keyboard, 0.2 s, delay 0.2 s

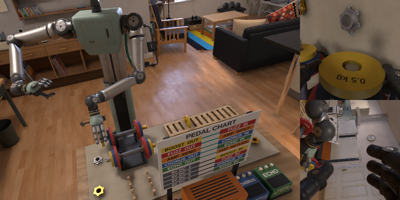R -642 611 1016, 98 -4 -19, -4 -100 1, 45, tips 0 -32 145, 23 31 146, 0 31 146, -23 31 147. L -359 876 846, 20 79 -57, -27 61 75, 78, tips 0 51 145, 23 -77 145, 0 -44 147, -23 -78 145. Base. Camera 980, -5 59 81, 100 8 0

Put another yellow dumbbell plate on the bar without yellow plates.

L> d14 w6 x15
